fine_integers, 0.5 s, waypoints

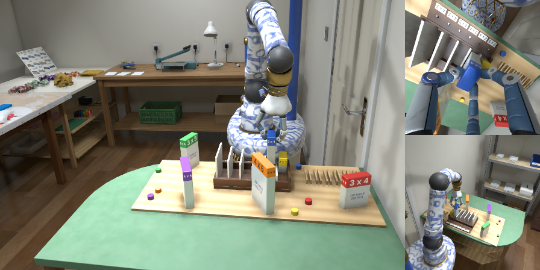R 444 68 166, -12 -5 -99, -1 100 -4, 29, tips 0 -26 147, 18 13 145, -16 12 145. Base. Camera 1473 51 596, -91 -19 -38, -18 98 -5
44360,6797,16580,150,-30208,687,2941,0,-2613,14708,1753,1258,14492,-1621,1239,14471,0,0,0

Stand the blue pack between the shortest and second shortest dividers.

44619,6774,13780,93,-30156,705,1457,0,-1745,14424,1439,810,14324,-1295,726,14259,-5,-6,-1
